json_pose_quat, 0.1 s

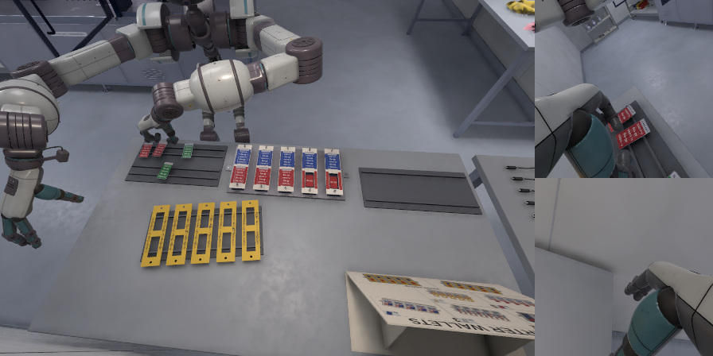R 948 -356 160, -1 0 -100, 86 -51 0, 119, tips 21 -14 152, 30 130 154, 6 130 155. L 602 -153 71, 0 1 -100, 25 97 1, 20, tips 24 -30 133, 25 -87 135, 9 -54 93. Base. Camera 1284 214 761, -57 2 -82, 8 100 -3
{"right": {"position": [0.948, -0.356, 0.160], "rotation": [0.001, -0.868, -0.497, 0.003], "gripper": 0.119, "thumb": [0.021, -0.014, 0.152], "index": [0.030, 0.130, 0.154], "middle": [0.006, 0.130, 0.155]}, "left": {"position": [0.602, -0.153, 0.071], "rotation": [0.002, -0.124, -0.992, -0.006], "gripper": 0.020, "thumb": [0.024, -0.030, 0.133], "index": [0.025, -0.087, 0.135], "middle": [0.009, -0.054, 0.093]}, "base": [0.000, 0.000, 0.000]}

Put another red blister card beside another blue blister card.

{"left": {"position": [0.589, -0.189, 0.062], "rotation": [0.002, -0.127, -0.992, -0.002], "middle": [0.009, -0.054, 0.092]}}
